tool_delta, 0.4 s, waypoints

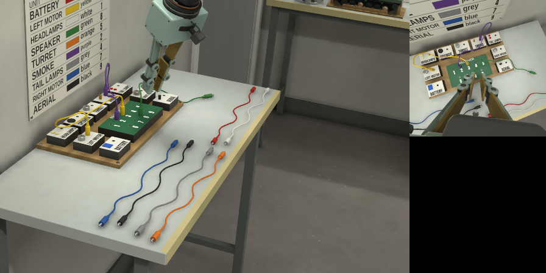R -82 660 1623, -25 93 27, 72 -1 70, 19. Camera 1577, 3 44 90, 100 -8 0

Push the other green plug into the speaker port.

R524558488511475461504
